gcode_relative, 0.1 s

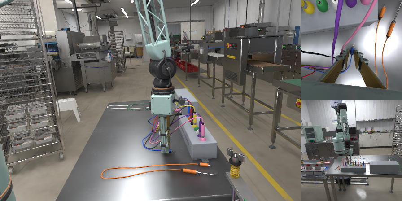R 308 -641 27, 0 0 -100, -96 27 0, 23. Base. Camera -520 -578 473, 96 -1 -27, -3 -100 -6

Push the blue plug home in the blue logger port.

G91 G1 X0.0 Y0.0 Z0.0 A0.0 B0.0 C0.0 S0.0
